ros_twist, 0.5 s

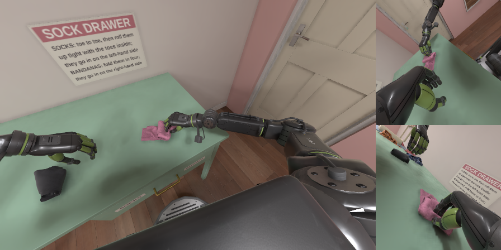R 472 -48 206, 25 42 -87, 46 74 49, 9, tips 15 34 126, 22 58 127, 4 58 126, -13 54 122, -28 55 110. L 377 274 296, 1 0 -100, -19 98 -1, 31, tips 15 -24 124, 21 -70 125, 4 -70 125, -12 -70 122, -28 -73 109. Base. Head -18 52. Camera 92 -22 722, 58 -19 -79, -31 -95 0

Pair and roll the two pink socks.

right_twist: {linear: {x: 0.000, y: 0.000, z: 0.000}, angular: {x: 0.01, y: -0.01, z: 0.00}}
right_gripper: {position: 0.000}
right_thumb: {thumb_x: 0.001, thumb_y: 0.009, thumb_z: -0.006}
right_index: {index_x: -0.002, index_y: -0.010, index_z: -0.003}
right_middle: {middle_x: 0.000, middle_y: -0.008, middle_z: 0.000}
right_ring: {ring_x: 0.002, ring_y: -0.006, ring_z: 0.000}
right_little: {little_x: -0.001, little_y: -0.007, little_z: 0.000}
left_twist: {linear: {x: 0.000, y: 0.000, z: 0.000}, angular: {x: 0.00, y: 0.00, z: 0.00}}
left_gripper: {position: 0.032}
left_thumb: {thumb_x: 0.000, thumb_y: 0.000, thumb_z: 0.000}
left_index: {index_x: 0.000, index_y: 0.000, index_z: 0.000}
left_middle: {middle_x: 0.000, middle_y: 0.000, middle_z: 0.000}
left_ring: {ring_x: 0.000, ring_y: 0.000, ring_z: 0.000}
left_little: {little_x: 0.000, little_y: 0.000, little_z: 0.000}
cmd_vel: {linear: {x: 0.000, y: 0.000}, angular: {z: 0.000}}
head: {pan: 0.00, tilt: 0.00}
